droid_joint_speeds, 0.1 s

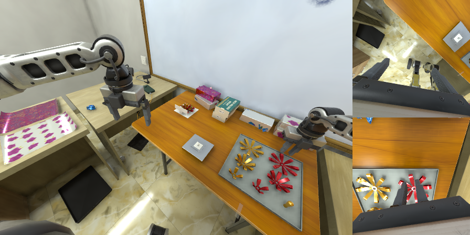R joints 75 46 -90 55 -92 76 -158, 542 -397 58, 0 0 -100, -22 -98 0, 21. L joints 98 61 -86 117 -81 98 -123, 382 243 254, 0 0 -100, 0 -100 0, 110. Torso joints 361. Base. Camera 122 20 523, 74 18 -65, 24 -97 0

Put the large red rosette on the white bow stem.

[-0.12, -0.09, 0.00, -0.19, 0.01, -0.12, -0.10, 0.81, 0.00, 0.00, 0.00, 0.01, 0.00, 0.00, 0.00, 0.00, 0.000, 0.000, 0.000, 0.00]
